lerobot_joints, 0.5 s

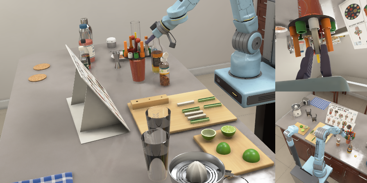R joints -20 11 -17 124 -91 25 104, 555 -37 222, 66 -37 -66, 50 87 1, 17. Torso joints 575. Base. Camera 930 1490 714, -18 -89 -43, -97 23 -8
{"j1.pos": -20.4, "j2.pos": 11.4, "j3.pos": -17.3, "j4.pos": 124.2, "j5.pos": -91.0, "j6.pos": 24.9, "j7.pos": 104.3, "grip.pos": 24, "t1.pos": 574.9, "forward.pos": 0.0, "left.pos": 0.0, "turn_left.pos": 0.0}

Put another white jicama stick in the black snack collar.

{"j1.pos": -21.3, "j2.pos": 6.9, "j3.pos": -12.7, "j4.pos": 123.4, "j5.pos": -69.5, "j6.pos": 31.0, "j7.pos": 79.7, "grip.pos": 24, "t1.pos": 574.9, "forward.pos": 0.0, "left.pos": -0.1, "turn_left.pos": 0.0}
